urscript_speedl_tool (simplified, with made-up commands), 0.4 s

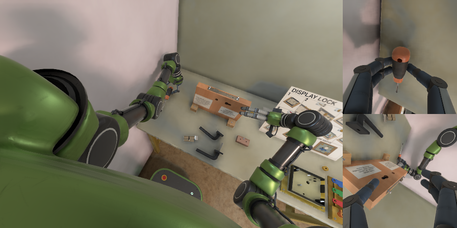R 356 592 327, -78 41 47, -56 -79 -24, 90, tips 0 -54 145, 12 53 147, -12 53 146. L -13 783 607, -35 93 -10, 90 31 -30, 25, tips 0 21 144, 12 -21 146, -12 -21 146. Base. Camera 824, 0 88 48, 100 0 0

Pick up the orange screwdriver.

right: speedl(in_tool([0.000, 0.000, 0.001, 0.00, 0.00, 0.00]), a=5)
right: rq_move(74)
right: set_thumb([0.000, 0.000, 0.000])
right: set_index([0.000, 0.000, 0.000])
right: set_middle([0.000, 0.000, 0.000])
left: speedl(in_tool([-0.052, 0.021, -0.211, 0.36, 0.62, -0.36]), a=5)
left: rq_move(234)
left: set_thumb([0.000, 0.000, 0.000])
left: set_index([0.000, 0.000, 0.000])
left: set_middle([0.000, 0.000, 0.000])
set_base([0.000, 0.000, 0.000])
